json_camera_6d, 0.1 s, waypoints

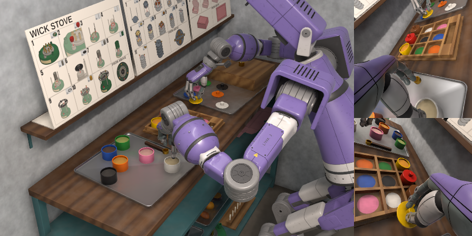R 80 -90 1817, 0 87 50, -96 15 -26, 7, tips 15 37 124, 24 58 125, 6 59 126, -10 42 57. L -22 104 1509, -2 86 51, 26 50 -83, 63, tips 15 -7 124, 24 -85 125, 6 -85 125, -10 -40 66. Base. Camera 924, 1 -86 -51
{"right": {"position": [0.080, -0.090, 1.817], "rotation": [0.296, 0.480, -0.826, -0.955, 0.147, -0.257], "gripper": 0.007, "thumb": [0.015, 0.037, 0.124], "index": [0.024, 0.058, 0.125], "middle": [0.006, 0.059, 0.126], "ring": [-0.010, 0.042, 0.057]}, "left": {"position": [-0.022, 0.104, 1.509], "rotation": [0.965, -0.120, 0.232, 0.261, 0.497, -0.828], "gripper": 0.063, "thumb": [0.015, -0.007, 0.124], "index": [0.024, -0.085, 0.125], "middle": [0.006, -0.085, 0.125], "ring": [-0.010, -0.040, 0.066]}, "base": [0.000, 0.000, 0.000]}

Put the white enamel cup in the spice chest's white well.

{"right": {"position": [0.006, -0.063, 1.763], "rotation": [0.288, 0.485, -0.826, -0.957, 0.138, -0.253], "gripper": 0.000, "thumb": [0.016, 0.054, 0.118], "index": [0.022, 0.050, 0.122], "middle": [0.006, 0.050, 0.122], "ring": [-0.010, 0.042, 0.056]}, "left": {"position": [-0.015, 0.129, 1.491], "rotation": [0.966, -0.123, 0.229, 0.260, 0.493, -0.830], "gripper": 0.062, "thumb": [0.015, -0.007, 0.124], "index": [0.024, -0.085, 0.125], "middle": [0.006, -0.085, 0.125], "ring": [-0.010, -0.041, 0.066]}, "base": [0.000, 0.000, 0.000]}
